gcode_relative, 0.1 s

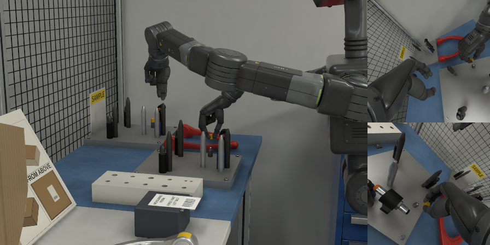R 460 -165 98, 0 0 -100, 99 15 0, 4, tips 16 37 124, 23 56 125, 6 56 126, -10 42 56, -22 42 51. L 601 -49 252, 0 0 -100, -33 94 0, 32, tips 15 -23 124, 24 -70 126, 6 -71 125, -10 -40 66, -21 -39 59. Base. Camera 157 1599 562, 21 -95 -23, -98 -22 0

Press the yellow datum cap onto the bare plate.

T1 G91 G1 X0.6 Y1.5 Z-0.9 A0.0 B0.0 C0.0 S0.0
T2 G91 G1 X0.0 Y0.0 Z0.0 A0.0 B0.0 C0.0 S31.5
